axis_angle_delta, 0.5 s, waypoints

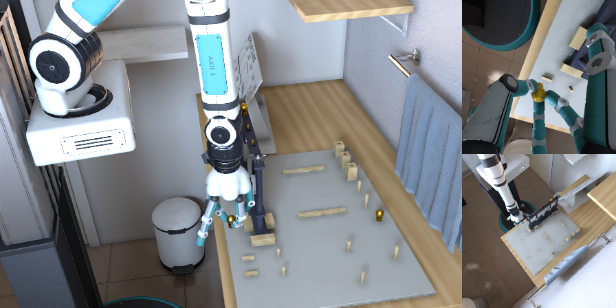R 350 -119 866, 0 0 -100, 81 -59 0, 16, tips 0 -16 146, 95 -31 143, 10 13 146, -10 13 146, -97 -32 142. Camera 199 -989 1635, 15 82 -55, 97 -22 -6

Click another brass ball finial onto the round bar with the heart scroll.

position: -1.6 -2.3 11.1; rotation: 0.21 0.45 0.87 0.5; gripper: 0.2; thumb: 0.0 1.3 -0.7; index: -0.4 0.1 0.1; middle: -0.7 -0.9 -0.6; ring: 0.7 -1.0 -0.6; little: 0.1 0.0 0.1
